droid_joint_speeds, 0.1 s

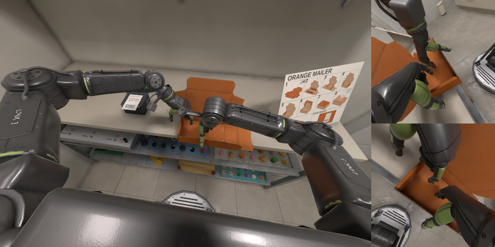R joints 67 23 -79 112 55 -97 81, 388 -23 910, -37 -1 -93, 93 3 -37, 86, tips 17 4 127, 15 106 124, 1 105 123, -13 108 121, -28 104 102. L joints 90 41 -102 100 111 -50 -41, 445 80 946, 0 4 -100, 0 100 4, 55, tips 16 1 124, 17 -94 126, 6 -44 74, -10 -41 63, -22 -39 56. Torso joints 449. Base. Head 8 54. Camera 98 12 1409, 58 8 -81, 14 -99 0

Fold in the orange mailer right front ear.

[0.18, 0.18, 0.07, 0.15, 0.19, 0.12, -0.65, 0.00, -0.005, -0.039, -0.011, 0.019, 0.004, -0.001, 0.006, -0.015, 0.006, -0.002, -0.009, -0.001, 0.000, 0.000, 0.000, 0.05, -0.46, -0.07, -0.21, -0.10, 0.26, 0.46, 0.43, 0.000, 0.000, 0.000, 0.000, 0.000, 0.000, 0.000, 0.000, 0.000, 0.000, 0.000, 0.000, 0.000, 0.000, 0.000, -0.010, 0.000, 0.000, 0.00, 0.00, 0.00]
